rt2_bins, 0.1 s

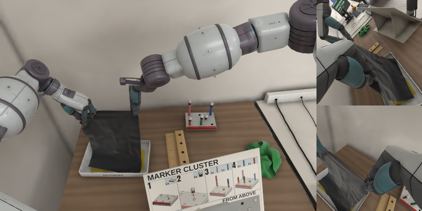R 706 213 324, -10 26 -96, 99 3 -10, 0, tips 19 47 154, 26 61 154, 6 59 154. L 730 417 304, 14 -3 -99, 30 95 1, 0, tips 18 -51 153, 33 -61 155, 6 -66 157. Base. Camera 28 240 931, 73 -14 -66, -24 -97 -6

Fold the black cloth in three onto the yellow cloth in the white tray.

0 125 129 135 128 128 128 255 128 128 128 128 128 128 128 128 128 126 129 134 128 128 128 255 128 128 128 128 128 128 128 128 128 128 128 128
